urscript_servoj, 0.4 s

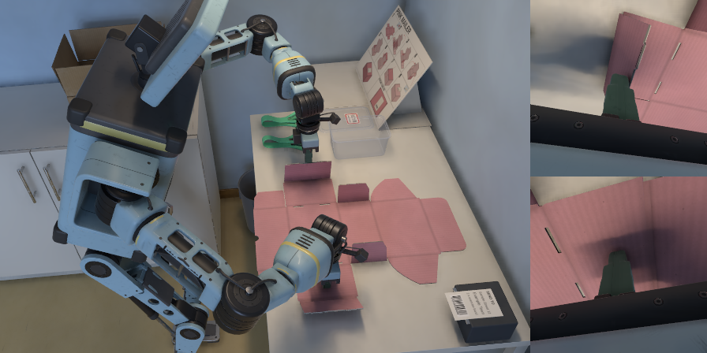R joints 88 37 -86 94 69 -79 51, 497 -191 15, 1 1 -100, 11 -99 -1, 0. L joints 111 45 -104 111 83 -76 74, 454 204 104, 1 0 -100, 12 -99 0, 0. Torso joints 439. Base. Camera 429 -1000 1172, -7 72 -69, 100 4 -5
servoj([1.5327, 0.6539, -1.5021, 1.6370, 1.2064, -1.3866, 0.8944]) # right
rq_move(255) # right
servoj([1.9355, 0.7875, -1.8116, 1.9382, 1.4411, -1.3251, 1.2894]) # left
rq_move(255) # left
set_torso([0.439])
set_base([0.000, 0.000, 0.0000])

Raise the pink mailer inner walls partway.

servoj([1.5721, 0.7017, -1.5117, 1.7310, 1.2339, -1.4088, 0.9356]) # right
rq_move(254) # right
servoj([1.9649, 0.9593, -1.8425, 1.9780, 1.4454, -1.3062, 1.1568]) # left
rq_move(254) # left
